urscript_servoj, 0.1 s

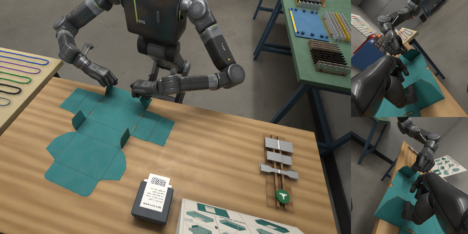R joints 41 48 -49 112 100 -59 -49, 368 -80 67, 0 33 -94, -1 94 33, 13, tips 18 28 106, 17 68 108, 6 44 74, -10 40 66, -22 39 60. L joints 41 48 -49 112 99 -58 -48, 367 77 66, 1 -33 -95, 0 95 -33, 14, tips 17 -27 106, 17 -68 108, 6 -44 74, -10 -41 66, -21 -39 60. Torso joints 320. Base. Camera 884 427 762, -55 -17 -82, -36 93 5
servoj([0.7151, 0.8376, -0.8479, 1.9496, 1.7514, -1.0348, -0.8577]) # right
rq_move(221) # right
set_thumb([0.018, 0.028, 0.106]) # right
set_index([0.017, 0.068, 0.108]) # right
set_middle([0.006, 0.044, 0.074]) # right
set_ring([-0.010, 0.040, 0.066]) # right
set_little([-0.022, 0.039, 0.060]) # right
servoj([0.7171, 0.8395, -0.8609, 1.9616, 1.7345, -1.0155, -0.8418]) # left
rq_move(219) # left
set_thumb([0.017, -0.027, 0.106]) # left
set_index([0.017, -0.068, 0.108]) # left
set_middle([0.006, -0.044, 0.074]) # left
set_ring([-0.010, -0.041, 0.066]) # left
set_little([-0.021, -0.039, 0.060]) # left
set_torso([0.320])
set_base([0.000, 0.000, 0.0000])

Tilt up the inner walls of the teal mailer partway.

servoj([0.7894, 0.9076, -0.8128, 1.9167, 1.8126, -1.1532, -0.8707]) # right
rq_move(220) # right
set_thumb([0.017, 0.027, 0.107]) # right
servoj([0.8102, 0.9149, -0.8420, 1.9252, 1.8115, -1.1298, -0.8561]) # left
set_thumb([0.018, -0.027, 0.106]) # left
set_index([0.017, -0.067, 0.108]) # left
set_base([0.000, 0.000, 0.0002])
